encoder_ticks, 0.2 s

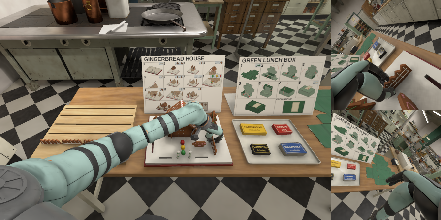R joints 129 107 -105 123 -126 98 -145, 395 -386 1277, -1 0 -100, 91 -42 -1, 81, tips 13 -10 103, 18 89 104, 3 90 105. L joints 46 14 -39 66 76 -69 -15, 522 -11 896, 4 -2 -100, -36 93 -4, 13, tips 13 -27 104, 17 -52 106, 3 -52 105. Torso joints 353. Base. Camera 86 29 1486, 65 27 -71, 37 -93 -1
3511,3263,859,3453,612,3164,398,81,13,-10,103,18,89,104,3,90,105,2574,2205,1610,2802,2915,1268,1872,13,13,-27,104,17,-52,106,3,-52,105,353,0,0,2048

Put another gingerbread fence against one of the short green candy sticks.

3511,3263,859,3453,612,3164,398,81,13,-10,103,18,89,104,3,90,105,2584,2219,1612,2840,2926,1236,1912,20,13,-23,104,17,-55,105,3,-56,105,353,0,0,2048
